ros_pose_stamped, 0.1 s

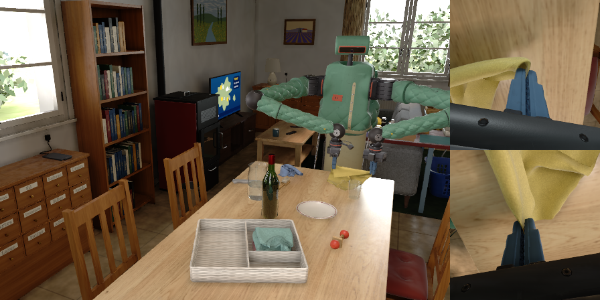R 562 32 83, 0 0 -100, 100 5 0, 2. L 557 238 80, 0 0 -100, 35 94 0, 2. Base. Camera 2655 320 811, -87 -40 -30, -42 91 0
right_pose: {position: {x: 0.5624, y: 0.0316, z: 0.0832}, orientation: {x: -0.690, y: -0.724, z: -0.002, w: 0.002}}
right_gripper: {position: 0.0022}
left_pose: {position: {x: 0.5568, y: 0.2381, z: 0.0803}, orientation: {x: -0.178, y: -0.984, z: -0.002, w: 0.001}}
left_gripper: {position: 0.0021}
base: {forward: 0.0000, left: 0.0000, turn_left: 0.000}

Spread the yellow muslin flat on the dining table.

right_pose: {position: {x: 0.5577, y: 0.0247, z: 0.1009}, orientation: {x: -0.690, y: -0.724, z: 0.000, w: 0.002}}
right_gripper: {position: 0.0024}
left_pose: {position: {x: 0.5557, y: 0.2376, z: 0.0862}, orientation: {x: -0.178, y: -0.984, z: -0.002, w: 0.001}}
left_gripper: {position: 0.0000}
